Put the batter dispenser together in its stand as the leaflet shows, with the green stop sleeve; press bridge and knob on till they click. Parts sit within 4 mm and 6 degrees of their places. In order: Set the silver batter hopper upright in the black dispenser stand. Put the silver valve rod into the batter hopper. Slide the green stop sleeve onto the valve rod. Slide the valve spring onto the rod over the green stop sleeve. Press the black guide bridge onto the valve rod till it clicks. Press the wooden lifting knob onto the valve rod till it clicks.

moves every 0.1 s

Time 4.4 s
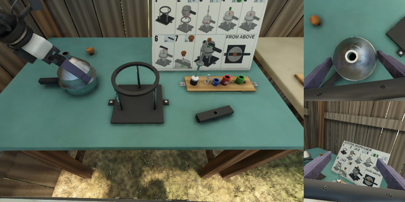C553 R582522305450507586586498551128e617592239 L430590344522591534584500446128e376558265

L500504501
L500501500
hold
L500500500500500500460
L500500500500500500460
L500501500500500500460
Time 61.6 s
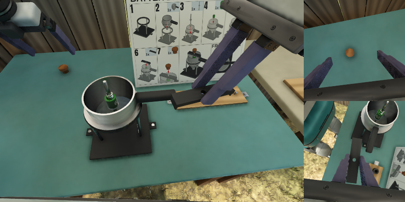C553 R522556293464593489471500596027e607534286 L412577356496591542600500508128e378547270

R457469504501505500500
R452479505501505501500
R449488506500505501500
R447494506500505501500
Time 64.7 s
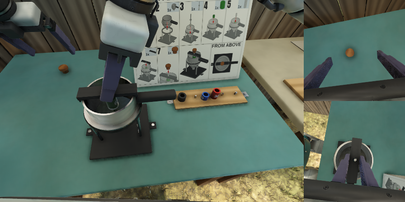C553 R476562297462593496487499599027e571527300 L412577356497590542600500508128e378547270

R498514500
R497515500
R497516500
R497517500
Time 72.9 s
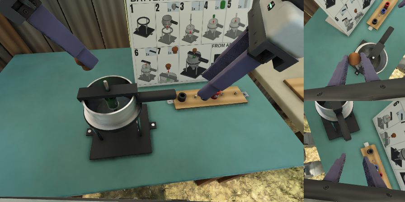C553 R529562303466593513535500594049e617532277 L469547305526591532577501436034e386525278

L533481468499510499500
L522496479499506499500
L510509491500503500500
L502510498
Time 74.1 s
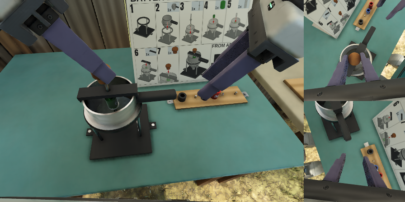C553 R529562303466593513535500594049e617532277 L477549297529591529571500430034e392522283

L501506500
L500506500
L500505500
L500504500
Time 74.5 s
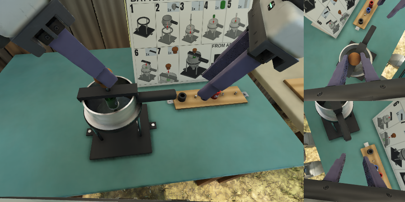C553 R529562303466593513535500594049e617532277 L478551297529591529571500430034e391524283

hold
hold
hold
L500504500
L501508501
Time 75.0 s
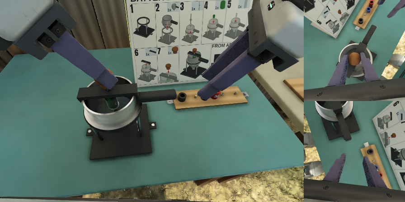C553 R529562303466593513535500593049e617532277 L478552297529591529571500430034e391524283

L501509501
L501512501
L502514502
L502516501
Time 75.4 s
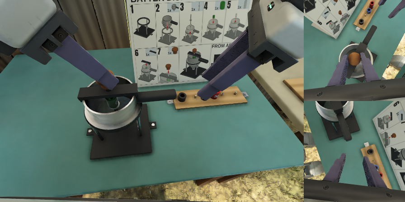C553 R529562303466593513535500594049e617532277 L478553298530591530571500430035e391525283

L502515501
hold
hold
L501508500
L500503499
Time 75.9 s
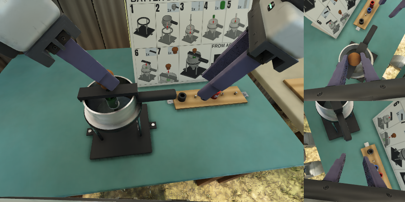C553 R529562303466593513535500593049e617532277 L478554298529591530571500430034e391525283

L500499499
L500495498
L500494499
hold
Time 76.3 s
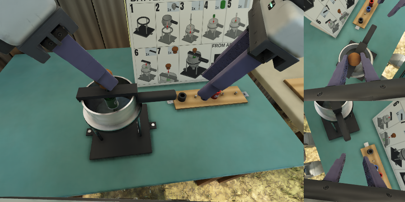C553 R529562303466593513535500593049e617532277 L478552297528592528571500429034e391524283

hold
hold
L500501500
L500504500500500500518
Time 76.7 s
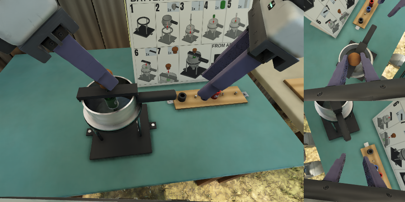C553 R529562303466593513535500594049e617532277 L478553297528592529571500430034e391524283

hold
hold
hold
hold
hold
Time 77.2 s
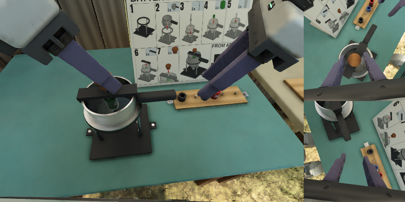C553 R529562303466593513535500594049e617532277 L478553298528592528571500430052e391525283

L496489496
L491477492500500500504
L484474488
L478477486500500500509e483488481
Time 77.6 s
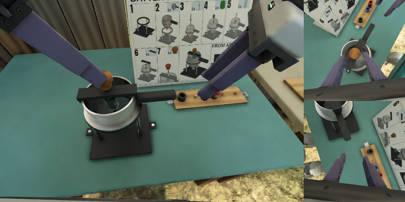C553 R529562303466593513535500594049e617532277 L472544293529591529571500429052e390521280

L471481484e477492474
L465485482500500500515
L463487481
L464488481499500501503e474501465
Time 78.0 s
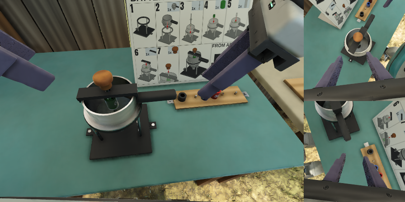C553 R529562303466593513535500594049e617532277 L460538286529591529571500430067e379520268

L470490484e479499468
L477493488e486503478
L488497494500500500500e494504491
Le499502499
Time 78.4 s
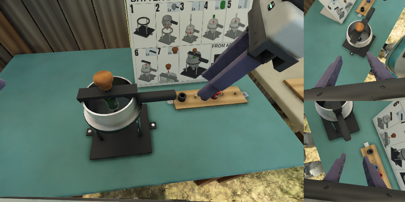C553 R529562303466593513535500594049e617532277 L450535281529591529571500429070e373522257

hold
L500500501
hold
hold
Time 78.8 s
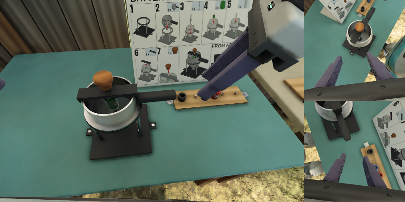C553 R529562303466593513535500593049e617532277 L450535281529591529571500429070e373522258

hold
hold
hold
hold
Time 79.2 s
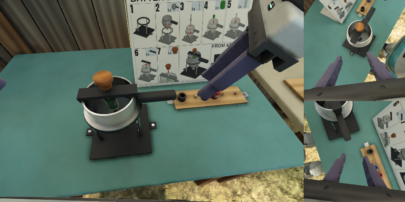C553 R529562303466593513535500593049e617532277 L450535281529591529571500430070e373522258

hold
hold
hold
hold
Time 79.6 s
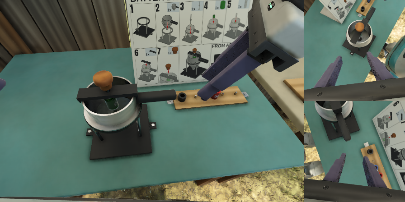C553 R529562303466593513535500594049e617532277 L450535281529591529571500430070e373522258

done
